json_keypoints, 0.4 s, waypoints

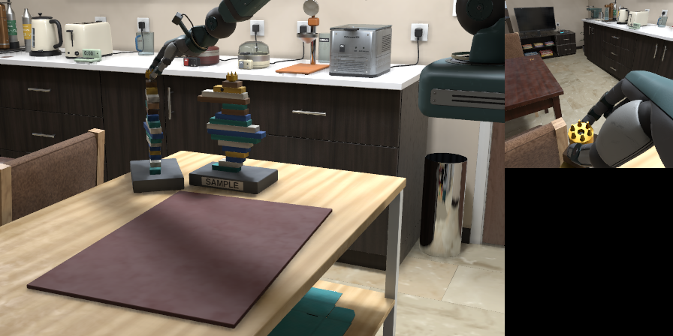R 878 -60 292, 54 42 -73, 68 -73 9, 14, tips 15 26 124, 15 66 125, 7 44 63. Base. Camera -121 1377 526, 43 -86 -27, -90 -44 -1
{"arm": {"points": [813.2, -110.4, 379.2, 866.6, -47.2, 290.7, 889.8, -71.9, 293.6], "thumb": [14.6, 26.4, 124.1], "index": [15.5, 66.3, 124.8], "middle": [6.6, 44.4, 63.1]}, "base": [0.0, 0.0, 0.000]}

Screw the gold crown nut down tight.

{"arm": {"points": [860.4, -80.4, 409.6, 862.5, -51.0, 291.7, 897.9, -65.1, 295.1], "thumb": [14.8, 23.2, 124.2], "index": [15.5, 69.4, 124.8], "middle": [6.6, 44.4, 63.0]}}
